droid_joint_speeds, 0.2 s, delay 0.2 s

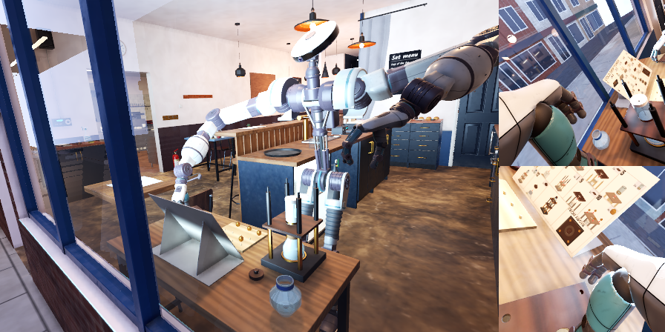R joints 49 78 -76 91 96 -22 -27, 539 -538 775, -5 -3 -100, 88 48 -5, 99, tips 21 -2 153, 34 117 155, 9 117 155. L joints 34 109 -39 128 129 -21 -40, 487 393 1155, 19 -17 -97, -74 63 -26, 68, tips 21 -14 153, 34 -102 155, 9 -102 154. Torso joints 554. Base. Camera 1310 658 1338, -73 -65 -22, -65 76 -6

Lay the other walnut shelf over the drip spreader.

[-0.01, -0.02, 0.01, -0.04, 0.04, 0.00, -0.05, 0.17, 0.000, 0.000, 0.000, 0.000, 0.000, 0.000, 0.000, 0.000, 0.000, -0.02, 0.00, 0.02, 0.00, -0.02, 0.00, 0.02, 0.43, 0.000, 0.000, 0.000, 0.000, 0.000, 0.000, 0.000, 0.000, 0.000, 0.000, 0.000, 0.000, 0.00]
